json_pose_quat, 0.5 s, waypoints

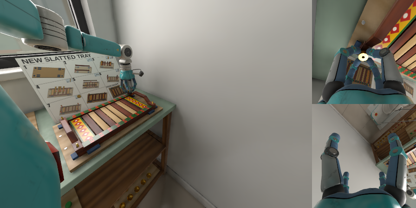R 444 -61 394, 0 0 -100, 0 100 0, 126, tips 0 -73 123, 72 0 123, 0 72 123, -72 0 123. L 473 577 61, -1 -2 -100, -26 -97 2, 23, tips 0 16 122, 19 0 123, 0 -20 121, -19 0 123. Base. Head 42 32. Camera 143 60 330, 63 57 -53, 67 -74 0
{"right": {"position": [0.444, -0.061, 0.394], "rotation": [0.001, 0.000, -1.000, 0.000], "gripper": 0.126, "thumb": [0.000, -0.073, 0.123], "index": [0.072, 0.000, 0.123], "middle": [0.000, 0.072, 0.123], "ring": [-0.072, 0.000, 0.123]}, "left": {"position": [0.473, 0.577, 0.061], "rotation": [0.009, 0.992, -0.129, -0.004], "gripper": 0.023, "thumb": [0.000, 0.016, 0.122], "index": [0.019, 0.000, 0.123], "middle": [0.000, -0.020, 0.121], "ring": [-0.019, 0.000, 0.123]}, "base": [0.000, 0.000, 0.000], "head": [0.731, 0.556]}

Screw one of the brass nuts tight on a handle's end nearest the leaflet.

{"left": {"position": [0.475, 0.578, 0.063], "rotation": [0.004, 0.900, 0.435, 0.003], "gripper": 0.021, "middle": [0.000, -0.017, 0.121]}}
